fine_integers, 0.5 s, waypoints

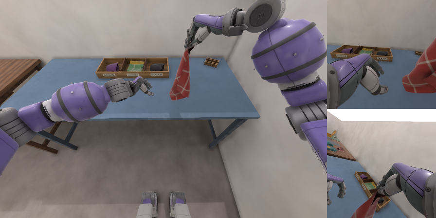R 579 -98 401, 27 41 -87, 68 56 47, 0, tips 12 42 125, 22 48 125, 4 51 126, -12 47 122. L 546 69 187, 22 -57 -79, -95 -30 -5, 36, tips 15 -21 124, 21 -72 126, 4 -72 125, -13 -73 122. Base. Head 0 54. Camera 122 0 600, 59 0 -81, 0 -100 0
57891,-9787,40134,12217,26992,7635,0,1203,4189,12455,2213,4837,12505,381,5056,12608,-1207,4691,12198,54589,6911,18746,21469,-16102,7775,3593,1517,-2146,12446,2125,-7232,12564,383,-7247,12550,-1265,-7292,12193,0,0,0,-7,9426

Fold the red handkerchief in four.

58771,-8560,40179,9412,28620,7854,0,1754,6343,11583,1946,3681,12004,464,4243,12166,-1205,4688,12199,53516,6136,20586,20829,-14278,9118,3842,1517,-2052,12446,2122,-7262,12562,383,-7349,12550,-1262,-7322,12191,21,-7,0,-18,9422
